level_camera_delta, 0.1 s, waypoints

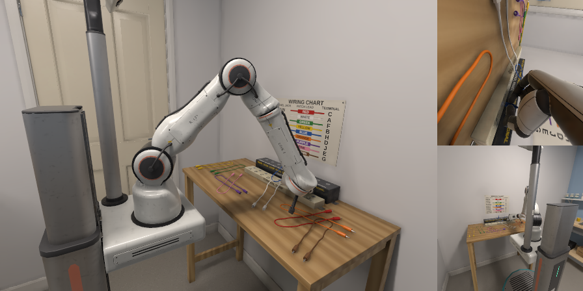R 409 426 905, 76 48 44, -48 -5 87, 0, tips 23 54 154, 26 81 156, 9 64 89, -15 61 80, -31 60 72. Base. Camera 472, 0 24 97, 100 -1 0

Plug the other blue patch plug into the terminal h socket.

R500507500500500500500t502505497i502494497m500500500r501500500l501500500 B500500500
